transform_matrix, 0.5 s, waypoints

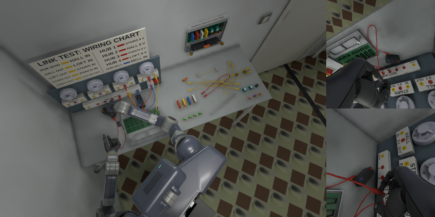R 635 -183 182, 13 -30 -95, 86 50 -3, 1, tips 18 35 106, 20 57 108, 6 45 62, -10 43 56, -22 42 51. L 514 -4 279, 92 -40 -1, 11 24 96, 15, tips 15 -25 124, 15 -68 125, 7 -44 74, -10 -40 66, -21 -39 59. Base. Camera 50 -27 1474, 25 -26 -93, -77 -63 -3
right matrix: -0.484 0.865 0.134 0.635 0.813 0.501 -0.297 -0.183 -0.324 -0.035 -0.945 0.182; gripper: 0.001; thumb: 0.018 0.035 0.106; index: 0.020 0.057 0.108; middle: 0.006 0.045 0.062; ring: -0.010 0.043 0.056; little: -0.022 0.042 0.051
left matrix: 0.379 0.111 0.919 0.514 0.887 0.239 -0.395 -0.004 -0.263 0.965 -0.008 0.279; gripper: 0.015; thumb: 0.015 -0.025 0.124; index: 0.015 -0.068 0.125; middle: 0.007 -0.044 0.074; ring: -0.010 -0.040 0.066; little: -0.021 -0.039 0.059
base: 0.000 0.000 0.000

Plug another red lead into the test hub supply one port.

right matrix: -0.806 0.580 0.121 0.635 0.537 0.801 -0.265 -0.071 -0.251 -0.149 -0.957 0.186; gripper: 0.000; thumb: 0.019 0.042 0.102; index: 0.021 0.050 0.104; middle: 0.006 0.044 0.063; ring: -0.011 0.043 0.056
left matrix: 0.409 0.112 0.905 0.506 0.874 0.236 -0.425 -0.044 -0.261 0.965 -0.001 0.233; middle: 0.006 -0.044 0.075; ring: -0.010 -0.040 0.067
base: 0.000 0.000 0.001
